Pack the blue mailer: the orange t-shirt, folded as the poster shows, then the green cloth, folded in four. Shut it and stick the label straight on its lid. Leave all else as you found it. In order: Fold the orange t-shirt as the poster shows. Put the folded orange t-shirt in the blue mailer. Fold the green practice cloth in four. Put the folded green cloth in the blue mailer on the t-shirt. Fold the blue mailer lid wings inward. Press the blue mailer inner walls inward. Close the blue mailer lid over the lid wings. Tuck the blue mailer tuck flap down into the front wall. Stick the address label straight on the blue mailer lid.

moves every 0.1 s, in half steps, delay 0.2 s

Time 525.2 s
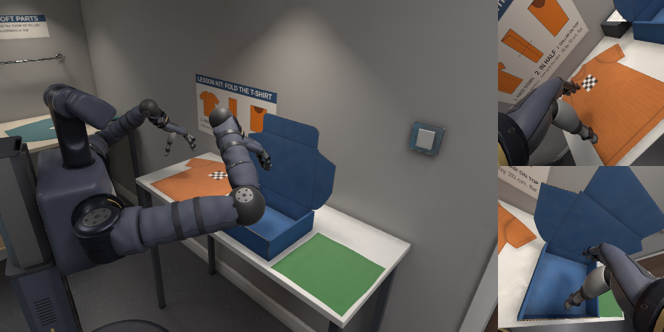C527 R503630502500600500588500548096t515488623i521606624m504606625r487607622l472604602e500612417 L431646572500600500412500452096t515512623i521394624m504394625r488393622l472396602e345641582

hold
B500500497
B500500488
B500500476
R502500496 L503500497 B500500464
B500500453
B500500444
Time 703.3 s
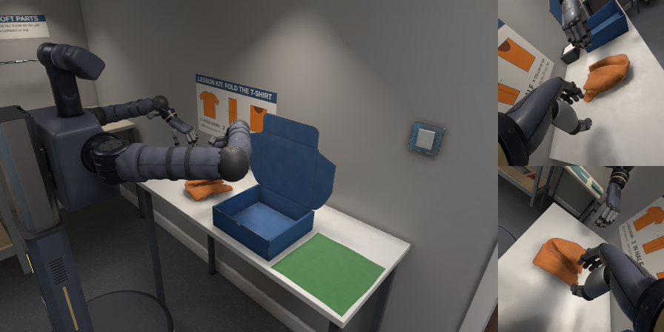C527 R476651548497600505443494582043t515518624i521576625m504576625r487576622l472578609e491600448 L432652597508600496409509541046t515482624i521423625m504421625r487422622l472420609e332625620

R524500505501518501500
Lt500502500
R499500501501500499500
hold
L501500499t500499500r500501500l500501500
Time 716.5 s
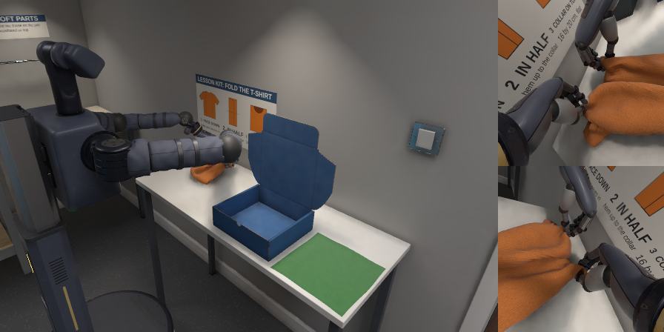C527 R478673599500600510502490600002t516543622i521560625m504559625r487554622l472556609e485607493 L459673624510600500400510498000t518454621i523441625m504444624r488446621l472444609e351629616

R492468488 L489466488
R489466485 L487466485
R487464482 L487464482
R487462480e505470485 L484464479
R484464477 L480464475e482480510
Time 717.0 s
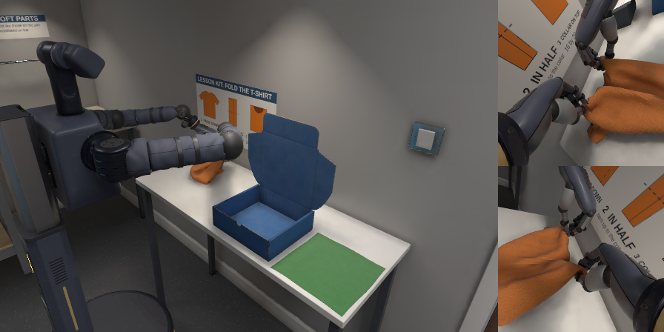C527 R476664596500600510502490600002t516543622i521560625m504559625r487554622l472556609e487602489 L456664621510600500401510498000t518454621i523441625m504444624r488446621l472444609e348626618

R480466472 L477466472
R480466469 L475466469
R476468468 L472468463
R475470463 L471468462
R472472460 L468474459
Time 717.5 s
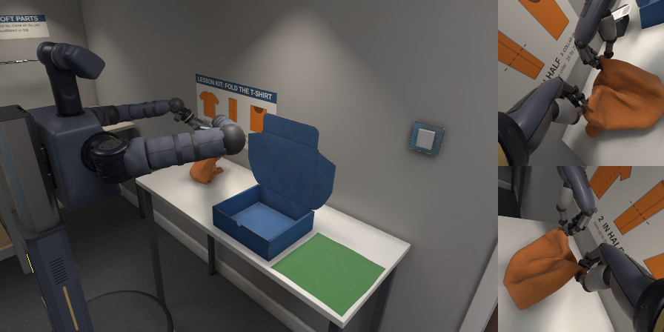C527 R471654589500600510502490599002t516543622i521560625m504559625r487554622l472556609e489595482 L450654613510599500401510498000t518454621i523441625m504444624r488446621l472444609e342622620

R470476457 L467476457
R468480456 L464480454
R470484455 L463484453
R468488453e502486469 L461488449
R467492452 L460492450
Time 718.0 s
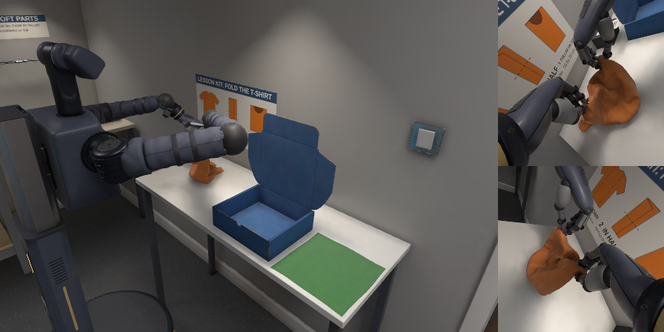C527 R463648577500600510502490599002t516543622i521560625m504559625r487554622l472556609e490592472 L441647601510599501401510498000t518454621i523441625m504444624r488446621l472444609e336620621

R466498450 L460498450
R464502452 L461502449
R466506453 L463506450
R468510453 L461510451e482500501
R470514455 L463514453e486502499
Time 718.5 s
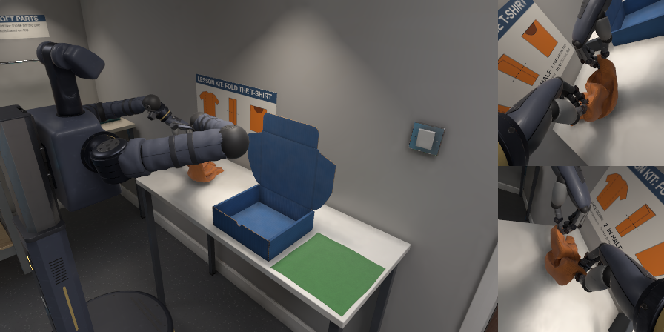C527 R454647564500600510502490599002t516543622i521560625m504559625r487554622l472556609e491591463 L430646587510599501401510498000t518454621i523441625m504444624r488446621l472444609e330620621

R470518457 L467518454e489508499
R472522460 L470522457
R475526463e501508483 L469524460
R476528465 L472528463
R477528469 L475530466
